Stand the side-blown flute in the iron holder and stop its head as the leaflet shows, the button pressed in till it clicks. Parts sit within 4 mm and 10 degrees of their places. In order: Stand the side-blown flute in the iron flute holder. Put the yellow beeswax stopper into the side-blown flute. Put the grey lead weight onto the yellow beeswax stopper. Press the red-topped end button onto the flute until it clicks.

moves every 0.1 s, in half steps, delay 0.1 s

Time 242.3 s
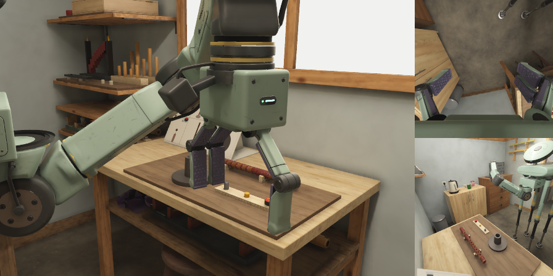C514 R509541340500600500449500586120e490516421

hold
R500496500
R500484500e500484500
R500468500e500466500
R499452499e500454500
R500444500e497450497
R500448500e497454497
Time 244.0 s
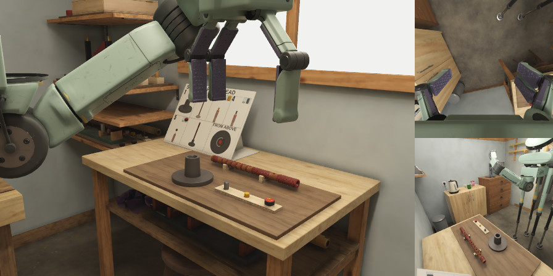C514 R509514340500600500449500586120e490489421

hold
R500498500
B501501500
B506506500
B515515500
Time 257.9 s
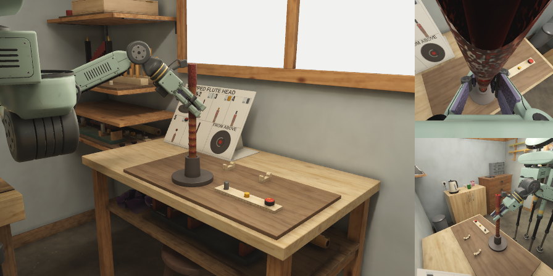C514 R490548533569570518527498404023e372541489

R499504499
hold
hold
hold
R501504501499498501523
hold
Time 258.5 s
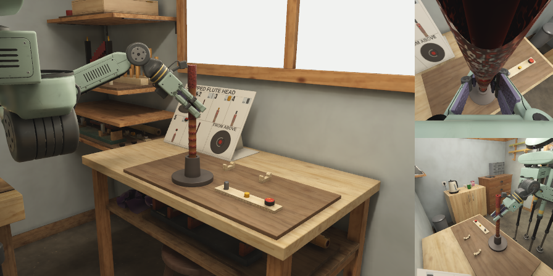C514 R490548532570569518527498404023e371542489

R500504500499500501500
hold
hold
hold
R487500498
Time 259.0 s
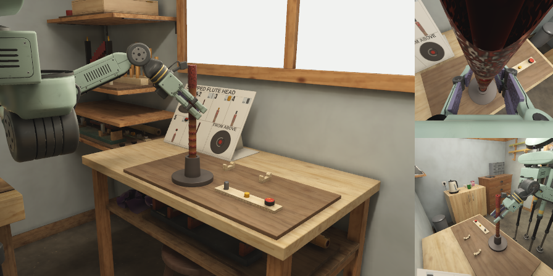C514 R490549532569570518528498404046e371542489

R468500492
R443500485
R424500480
R427506464498500504490
R449516441495498510500
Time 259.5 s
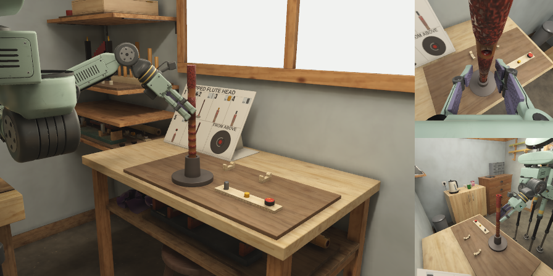C514 R480549530569570519528498404046e364545483

R482530419492494515500
R518538410489492521500
R548548413488492525500
R568556427488492525500
R580560443488492525500
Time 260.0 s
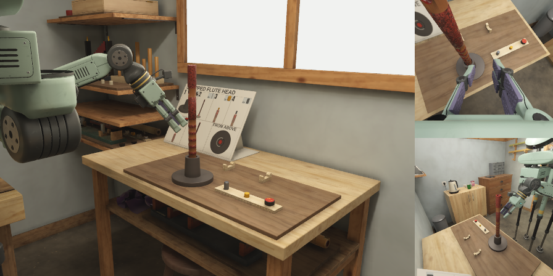C514 R478556511558580517533496406036e360539480

R587562458490492525500
R591562469490492525500
R592562470491492522500
R593560471491490522500
R592560470493490522500
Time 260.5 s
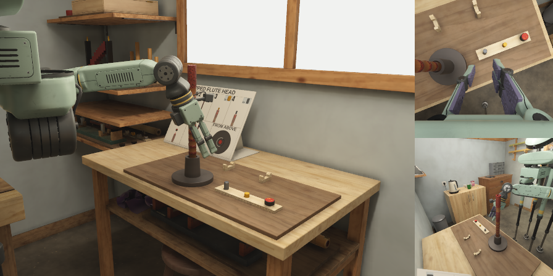C514 R500572500538592512541495409036e387526497

R590560471493490522500
R588558471493490522500
R578552475493492520500
R559538481497494514500
R536524489498496507500
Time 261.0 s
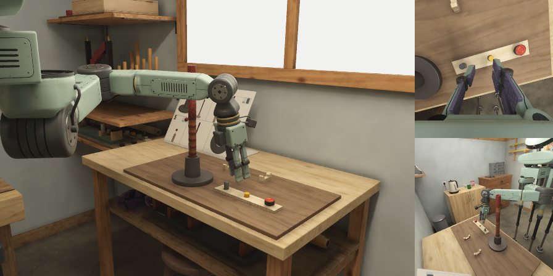C514 R523588492517598509550499413036e423525504

hold
R501502499500500500500
hold
hold
hold
hold
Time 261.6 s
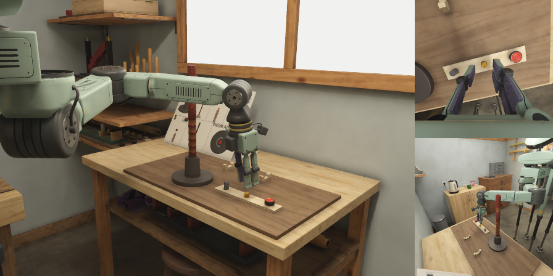C514 R527591491513599508551500414036e431525503

hold
R501512501
R503524500500500500494
R503532500
R501532499
R500526500
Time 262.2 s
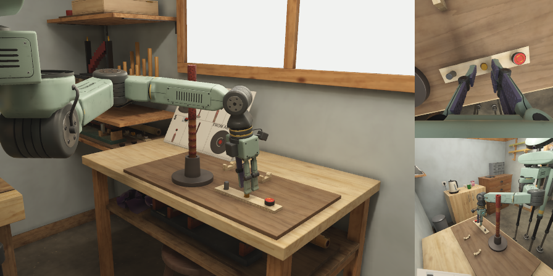C514 R528596491513599508551500414030e431527504

R500520500
R500514500
hold
hold
R500498500500500500479
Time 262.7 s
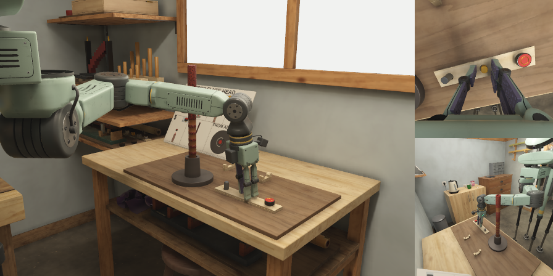C514 R528599491513599508551500414030e431530504

hold
hold
hold
hold
hold
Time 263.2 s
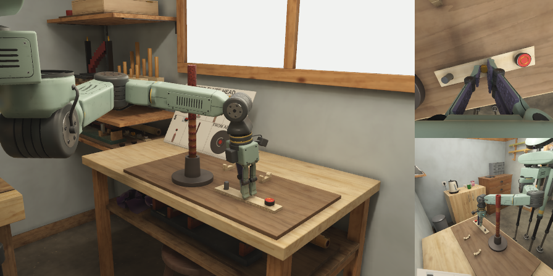C514 R528599491513599508551500414013e431530504

R500498500
R500480500500500500495e497496500
R499456501e492486500
R494430505
R491408511
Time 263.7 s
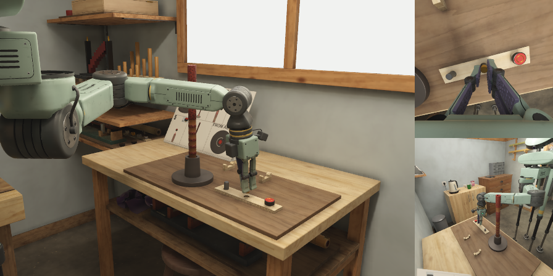C514 R527593491513599508551500414013e431528504

R488394514
R487390512
R485390514
R482390519
R478392523
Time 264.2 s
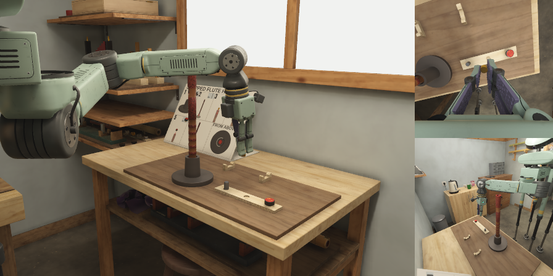C514 R524566494513599508551500414013e427516502

R473392527
R469398531
R466398534
R462402538
R459404541
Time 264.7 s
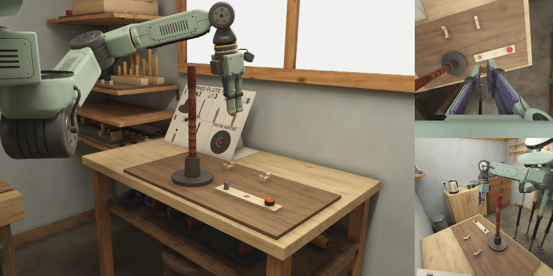C514 R516538502514599508551500414013e422504498

R456404543
R456404543
R457408542
R456410546
R450424552
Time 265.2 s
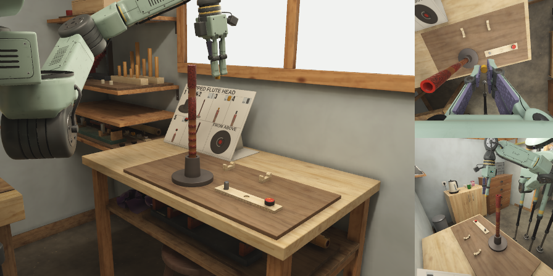C514 R505513513513599508551500414013e417494494

R445446556
R441474560
R441496560
R450506552
R463506537
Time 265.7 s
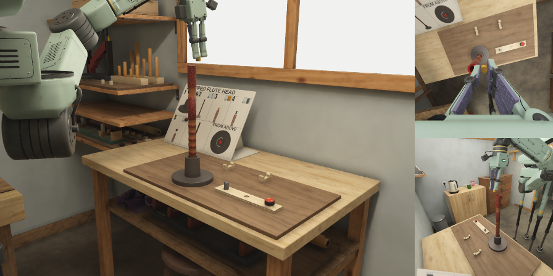C514 R490504528514599508551500414013e413491491

R479502519
R493500507
hold
hold
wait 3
R499510499
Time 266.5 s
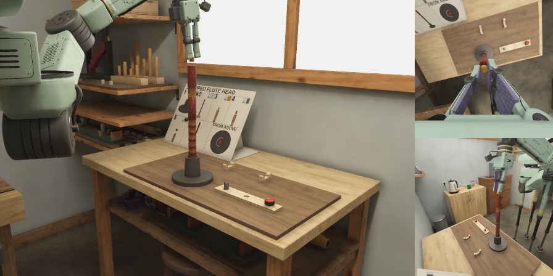C514 R487504531513599508551500414013e410492491

R499518499
R497522500
R500520500
R500514500
hold
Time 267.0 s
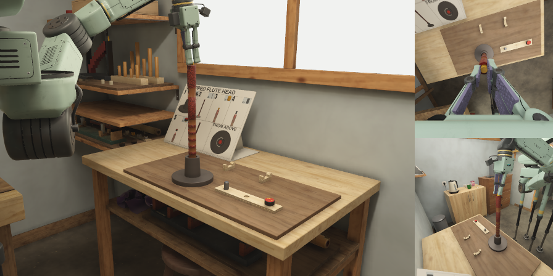C514 R486509531513599508551500414013e408494492

hold
hold
R500500500500500500510
R500500500500500500508
hold
hold
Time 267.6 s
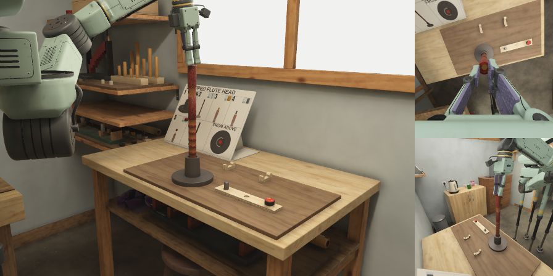C514 R486509531513599508551500414020e408494492

R504492496500500500515
R513480488
R531478469
R556490446e534494501
R569516434
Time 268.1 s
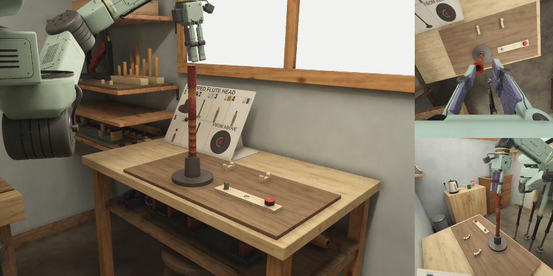C514 R491506527513599508551500414036e411492492

R568546435
R553574449
R537596463
R527608476
R522614480
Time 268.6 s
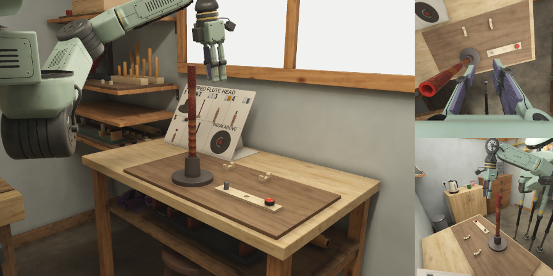C514 R505522513513599508551501414036e416497495

R519612482
R516612482
R516614482
R515612484
R515614486
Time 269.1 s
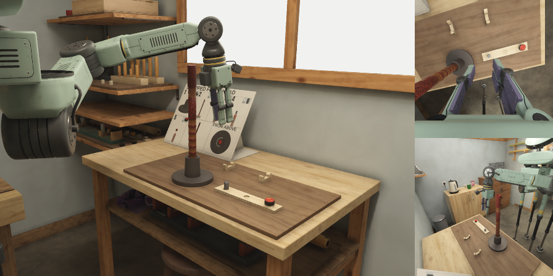C514 R510552509513599508551501414036e414510500

R512616489
R510612491
R507612490
R506596492
R505574493e503544506
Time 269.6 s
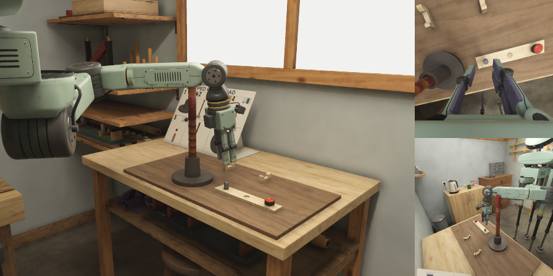C514 R513581506513599508551500414036e414523503

R504544496
R501518499
hold
hold
hold
hold
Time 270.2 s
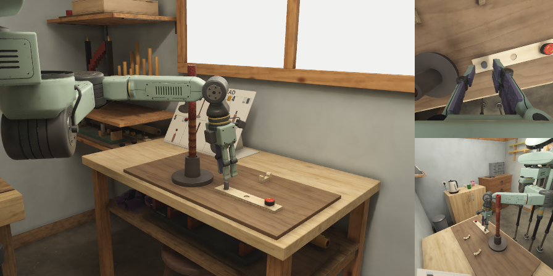C514 R513589505513599508551500414036e415529504

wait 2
R501512501
R503526500500500500494
R501532499
R500530500
R500526500
R500522500
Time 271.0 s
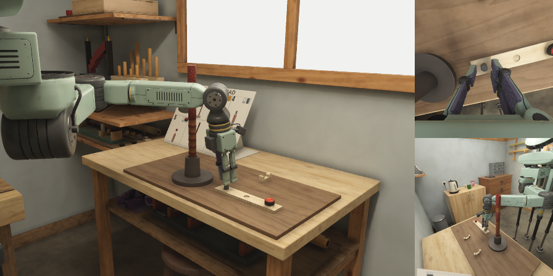C514 R513595505513599508551500414030e415532504

R500512500
R500504500
hold
R500500500500500500479
hold
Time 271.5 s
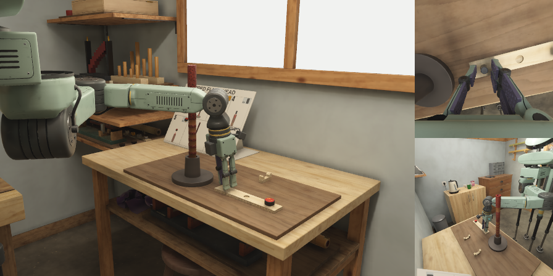C514 R513598505513599508551500414030e415533504

hold
hold
hold
hold
R500496500
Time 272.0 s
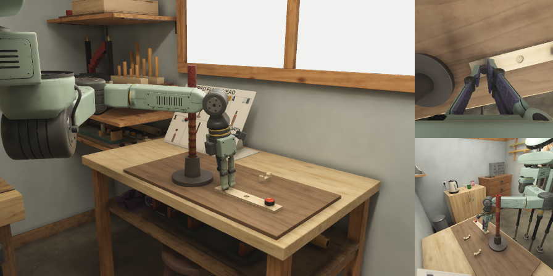C514 R513598505513599508551500414013e415533504

R500478500500500500494
R499454501
R497424503
R494404505
R491388508
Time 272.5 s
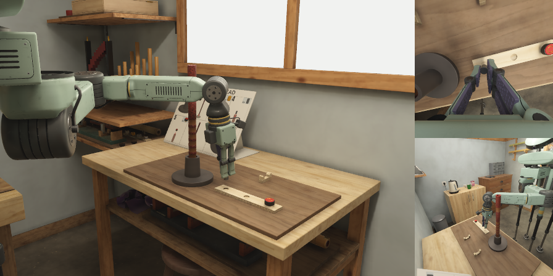C514 R513587505513599508551500414013e415529504

R490388509
R491384511
R490384512
R488386514
R485384516
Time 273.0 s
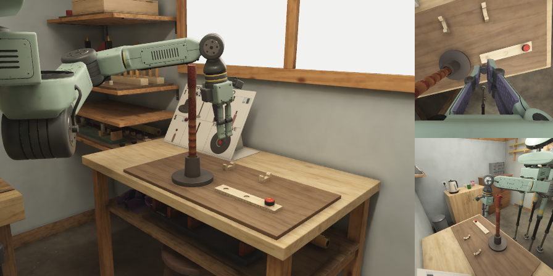C514 R510557508513599508551500414013e413515501

R482388516
R481386518
R481388520
R479386522
R478390523
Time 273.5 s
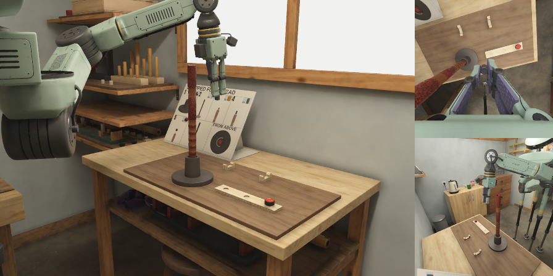C514 R505527513513599508551500414013e414501497

R473392524
R467404533
R457422542
R445458553
R441488557
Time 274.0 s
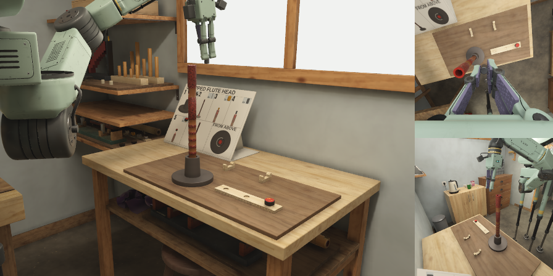C514 R497503521513599508551500414013e416490491

R447504551
R460506539
R479504522
hold
hold
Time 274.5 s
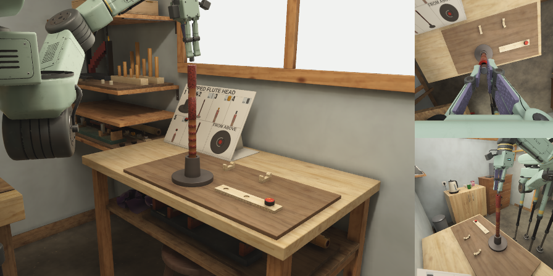C514 R486503531513599508551500414013e411491491

hold
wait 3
R500508500
R500516500
R499520501
R499518501
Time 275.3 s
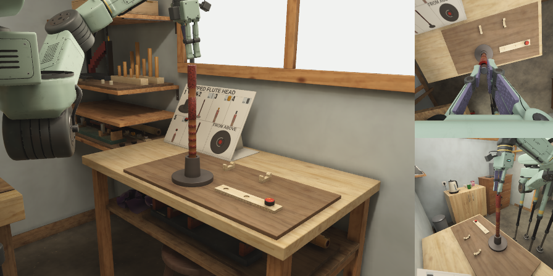C514 R487505531513599508551500414013e410492491

R500516500e494516508
R501516499
hold
hold
hold
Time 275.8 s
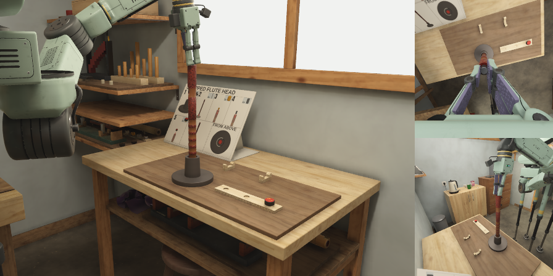C514 R487509531513599508551500414013e409495493

R500500500
R500500500500500500510
R500500500500500500508
hold
hold
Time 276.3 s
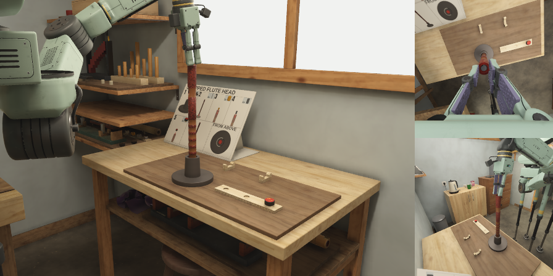C514 R487509531513599508551500414021e409495493

R501498499500500500525
R507488493
R518476481
R541480459
R561496439
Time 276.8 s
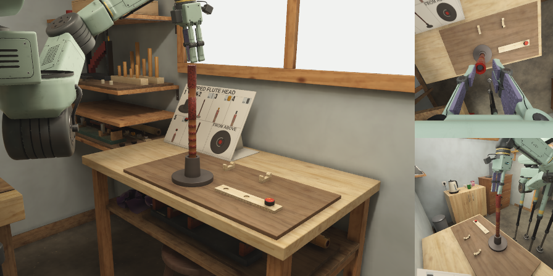C514 R489506529513599508551500414039e410494492

R574518427
R574534427
R572554431
R564568439
R559576443
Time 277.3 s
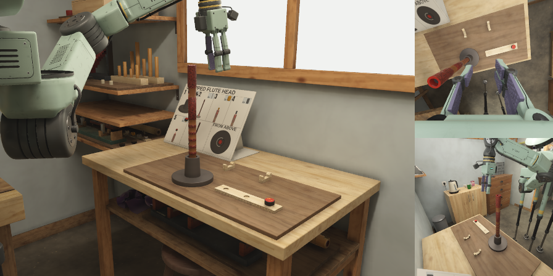C514 R507514511513599508551501414046e419493493

R559578443
R559576443
R558580442
R556582443
R555582447
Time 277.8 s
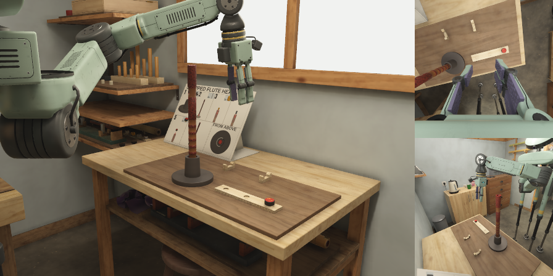C514 R523534496513599508551501414046e427499496

R552586450
R546590455
R541596459
R537602463
R528604471
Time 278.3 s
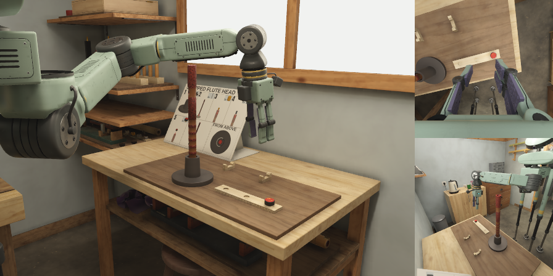C514 R536561483513599508551501414046e441509498

R522606477
R521608481e522556509
R519604482
R513580488
R507556490
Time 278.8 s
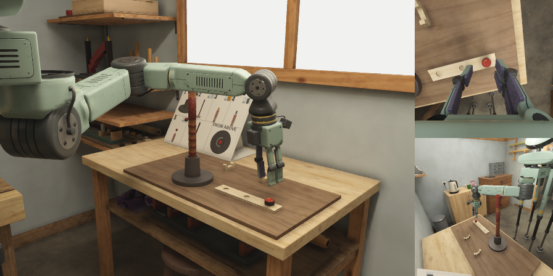C514 R541585478513599508551500414046e446519499

R503526494
hold
hold
hold
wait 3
R501512501
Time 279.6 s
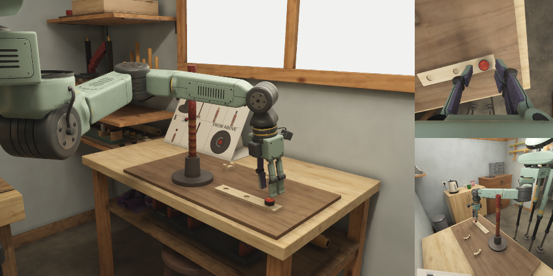C514 R542590477513599508551500414046e448523500

R501526501500500500494
R500532500
R500530500
R500526500
R501522499
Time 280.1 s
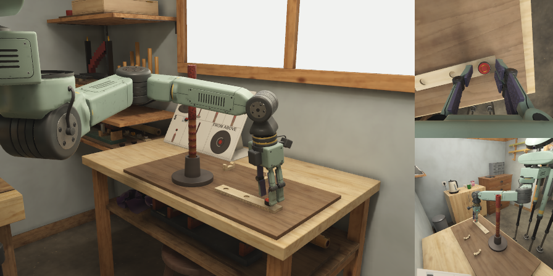C514 R542597477513599508551500414046e448526500

R500514500
hold
hold
R500500500500500500475
hold
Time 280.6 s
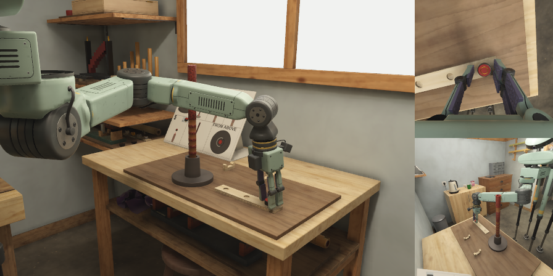C514 R542599477513599508551500414039e448527500

hold
hold
hold
hold
R500496500
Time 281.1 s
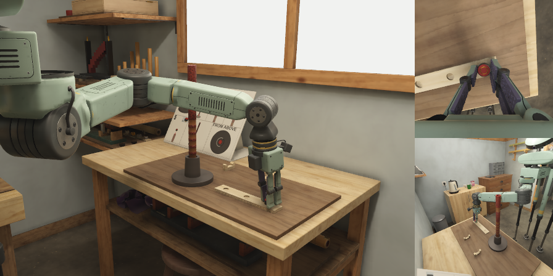C514 R542599477513599508551500414026e448527500

R500478500
R499456501
R493430507
R488410511
R484396515
